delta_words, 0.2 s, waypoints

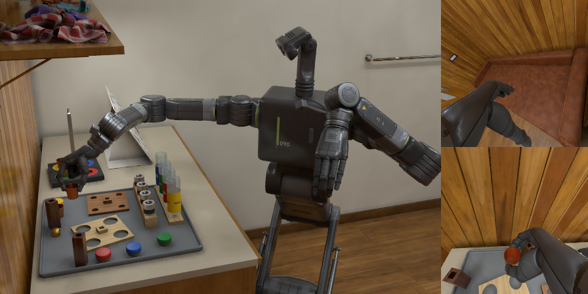R -446 662 1275, -4 87 -49, -100 1 10, 30, tips 15 24 124, 24 69 126, 6 69 125, -10 42 56, -22 42 51. L 267 530 1071, 0 100 0, 35 0 94, 96, tips 15 12 123, 21 -106 124, 4 -106 125, -13 -107 122, -28 -104 102. Base. Camera 1665, 1 38 93, 100 -1 0

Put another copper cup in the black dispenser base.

R right 0 close 14t501514497i499493499m500493498r501500500l500500500 L down 1 near 1 tipaway 0 B515513333
